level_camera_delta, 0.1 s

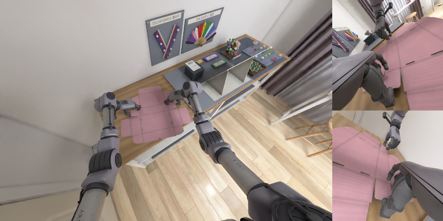R 41 692 440, -14 99 2, -99 -14 9, 31, tips 12 12 111, 23 73 109, 5 44 74, -11 40 66, -27 38 60. L -225 691 379, 12 99 7, -85 14 -50, 30, tips 12 -13 111, 23 -73 110, 5 -44 74, -11 -40 66, -27 -37 60. Base. Camera 1490, 0 87 49, 100 0 0

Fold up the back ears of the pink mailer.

R484480495500500507486t505514495i500500500m500500500r500500501l500500500 L518481503503500494485t505487496i500500500m500500501r500501500l500500500 B500500500
